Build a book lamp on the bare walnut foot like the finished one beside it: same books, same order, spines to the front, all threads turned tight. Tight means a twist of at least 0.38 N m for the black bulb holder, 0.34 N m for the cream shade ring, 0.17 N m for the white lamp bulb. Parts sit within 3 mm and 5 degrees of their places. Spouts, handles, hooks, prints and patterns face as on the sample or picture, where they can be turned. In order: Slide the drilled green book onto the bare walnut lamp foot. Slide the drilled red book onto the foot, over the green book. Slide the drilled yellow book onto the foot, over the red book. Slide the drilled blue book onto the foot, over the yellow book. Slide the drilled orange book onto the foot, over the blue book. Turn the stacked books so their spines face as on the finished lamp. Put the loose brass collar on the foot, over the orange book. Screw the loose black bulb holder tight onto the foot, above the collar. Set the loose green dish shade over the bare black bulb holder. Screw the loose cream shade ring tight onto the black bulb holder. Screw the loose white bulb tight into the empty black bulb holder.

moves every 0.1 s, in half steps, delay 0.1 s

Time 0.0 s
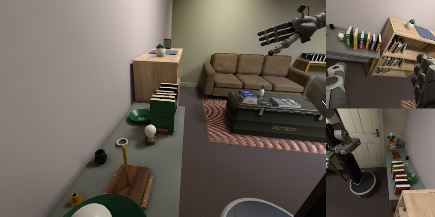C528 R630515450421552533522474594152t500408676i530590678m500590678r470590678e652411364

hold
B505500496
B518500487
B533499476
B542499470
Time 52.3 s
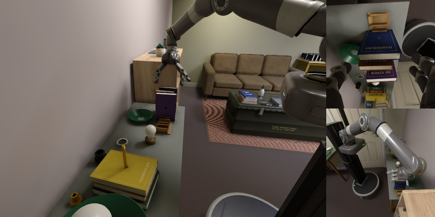C528 R512573479494593463597497476135t500420676i530578678m500578678r470624657e563473425

R498534498t500501500i500498500m500498500
R498540498t500503501m500497501r500499501
R498546498t500501500i500499500m500499500r500501500
R500548500t500503500i500498500m500498500r500499500
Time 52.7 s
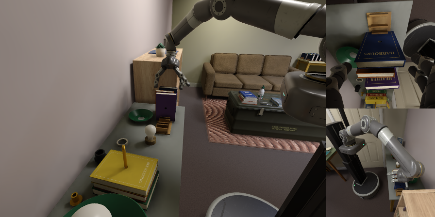C528 R512581479494593463597497476132t500421676i530577678m500576678r470624657e562477426

R500548500t500506501i500495501m500495501r500495504
R500542502t500500499i500501500m500501500r500501499
R500538500i500502500
R500526500t500497499r500505496
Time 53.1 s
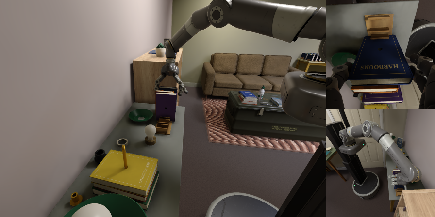C528 R512591479494593463597497476128t500424676i530575679m500575679r470619662e561484428

R500516500r500504496
R500508500
hold
Rr500504496
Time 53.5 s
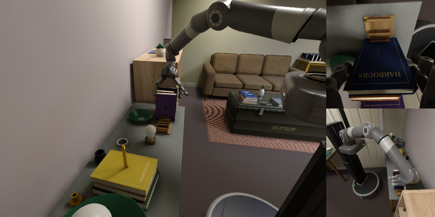C528 R512594479494593463597497476131t500422676i530577678m500577678r470621660e561486428

Rt500502500i500499500m500499500r500504497
Rt500511500i500491500m500491500
Rt500512500i500489500m500489500
Ri500489500m500489500
Rt500506500i500489500m500489500
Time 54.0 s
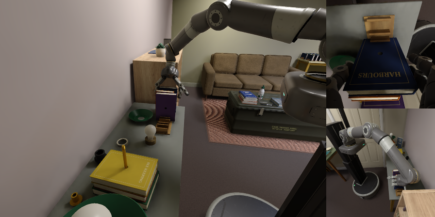C528 R512594479494593463597497476117t500429676i530569678m500569678r470624657e561486428

Rt500492500i500489500m500501500
Rt500496501i500499500m500499500
Rt500512502i500493501m500490501r500495504
Rt500530501i500486500m500479500r500493506
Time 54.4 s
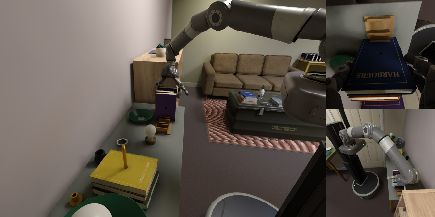C528 R512594479494593463597497476117t500426676i530561678m500566678r470625657e561486428

Rt500535499i500478499m500475499r500493506
Rm500474499r500492506
Rt500534498i500473498m500470498r500492506
Rt500533498m500469498r500492506
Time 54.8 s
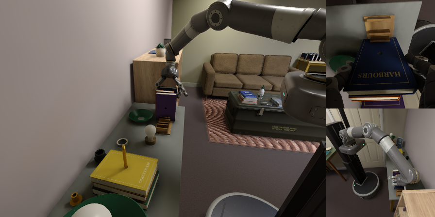C528 R512594479494593463597497476109t500433676i530562678m500565678r470617664e561486428

Rr500492505
Rr500492505
Rr500493504
R500490500r500492504
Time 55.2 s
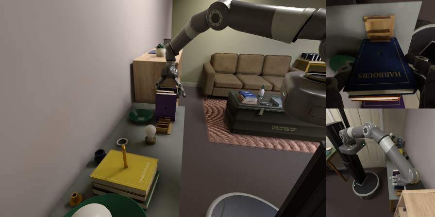C528 R512594479494593463597497476108t500433676i530562678m500565678r470607670e561486428

R500476500
R500446500r500494503
R500418500r500495502
R500396500
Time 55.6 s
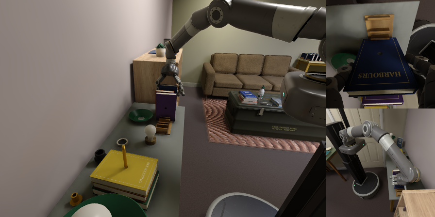C528 R512589479494593463597497476108t500433676i530562678m500565678r470599674e561482427

R500384500
R500376500
R502376498
R499386488500496502500
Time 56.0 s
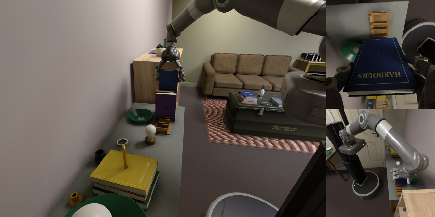C528 R512564479494593464597497476108t500433676i530562678m500564678r470595676e564469423

R494402473505490505500
R487426448512484508500
R481448424519480512500
R479470404522474516500
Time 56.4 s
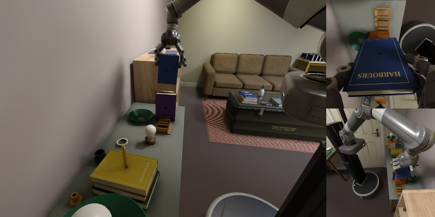C528 R510543473492594468598502482108t500433676i530561678m500564678r470595676e567453414

R479486394526470517500
R476496389529470518500e545416404
R475500383529470520500
R478504380529470522500
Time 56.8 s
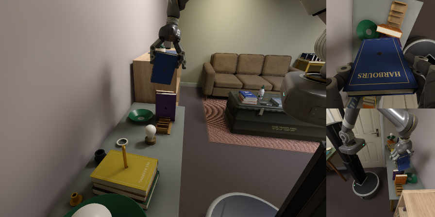C528 R505539450484597484598517506108t500433676i530561678m500564678r470595676e574432392

R478506378530470524500
R476508378530472524500
R476512380530474524500
R478516382530476526500
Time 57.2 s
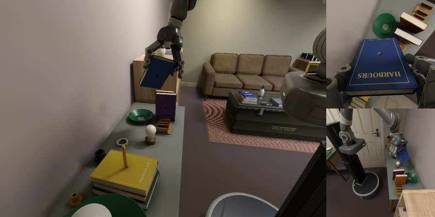C528 R499541424468595501589530533108t500433676i530561678m500564678r470595676e587420375

R478518382531478528500
R478522382531478528500
R478526382530478526500
R478530382532480526500
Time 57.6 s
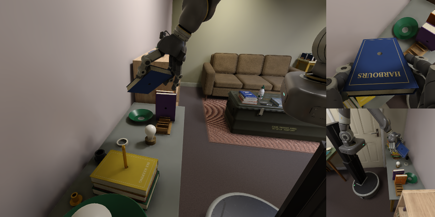C528 R494545397448584514574537556108t500433676i530561678m500564678r470595676e595416365

R478534382534480525500
R481538383534480525500
R481540385536480525500
R481542385536478525500e434560394
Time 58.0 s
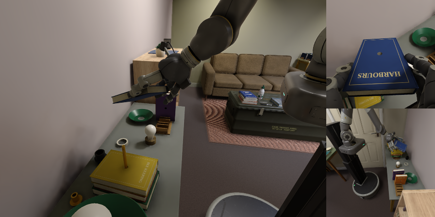C528 R489553371430568524557532575108t500433676i530561678m500564678r470595676e586420351

R483546385538478524500e437576381
R485546393536482523500
R485548405531484520500
R488546427526486517500
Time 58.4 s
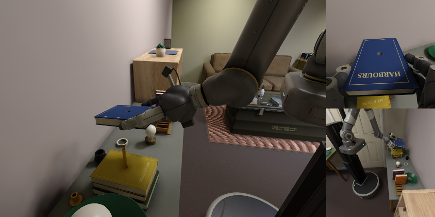C528 R485562346416547528540517590108t500433676i530561678m500564678r470595676e573436327

R493542450517490513500
R498532472510494508500
R500520490
R500510500
